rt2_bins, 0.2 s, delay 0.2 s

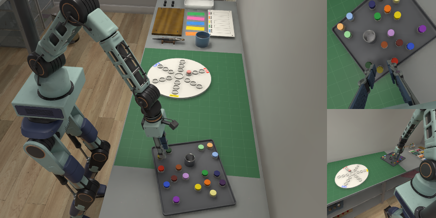R 510 -176 905, 20 -2 -98, -12 -99 -1, 35. Base. Camera 585 -940 1867, -7 72 -69, 99 10 0

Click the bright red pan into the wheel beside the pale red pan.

0 127 121 122 127 127 125 189 128 128 128
